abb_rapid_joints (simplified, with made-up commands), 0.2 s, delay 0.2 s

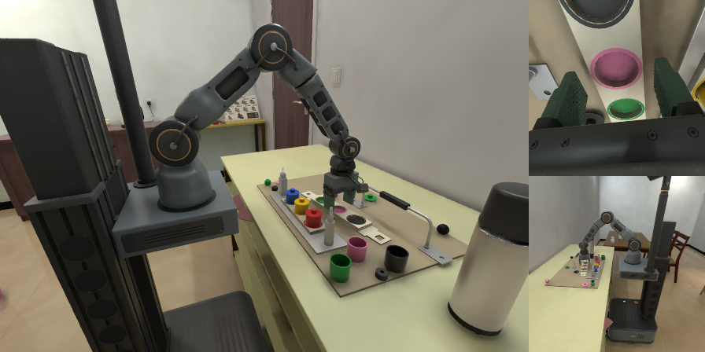R joints 7 44 101 0 35 74, 521 -55 806, 0 0 -100, -99 -16 0, 73. Torso joints 486. Base. Camera 90 -632 1181, 28 89 -37, 95 -31 -4
MoveAbsJ [6.8,44.1,101.2,0.1,34.9,73.8], v10, fine, tool0;
g_MoveTo 72.8;
Set_torso [486.0];
Set_base [0.0,0.0,0.0];

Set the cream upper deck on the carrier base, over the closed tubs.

MoveAbsJ [6.9,47.2,100.7,0.6,31.9,72.8], v80, fine, tool0;
g_MoveTo 50.7;
